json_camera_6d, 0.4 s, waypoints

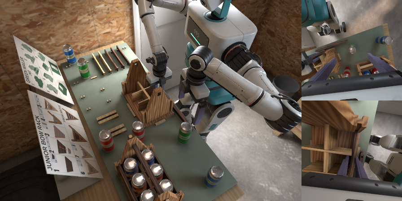R 42 -34 1201, 0 63 78, 87 -38 31, 24. L 153 31 860, 0 62 78, 32 74 -59, 128. Base. Camera 967, 0 -62 -78
{"right": {"position": [0.042, -0.034, 1.201], "rotation": [-0.493, -0.678, 0.545, 0.870, -0.384, 0.310], "gripper": 0.024}, "left": {"position": [0.153, 0.031, 0.860], "rotation": [0.946, -0.251, 0.206, 0.325, 0.740, -0.589], "gripper": 0.128}, "base": [0.000, 0.000, 0.000]}

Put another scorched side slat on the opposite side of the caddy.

{"right": {"position": [0.041, -0.099, 1.143], "rotation": [-0.493, -0.678, 0.545, 0.870, -0.384, 0.310], "gripper": 0.024}, "left": {"position": [0.153, 0.031, 0.860], "rotation": [0.946, -0.251, 0.205, 0.325, 0.740, -0.589], "gripper": 0.128}, "base": [0.000, 0.000, 0.000]}
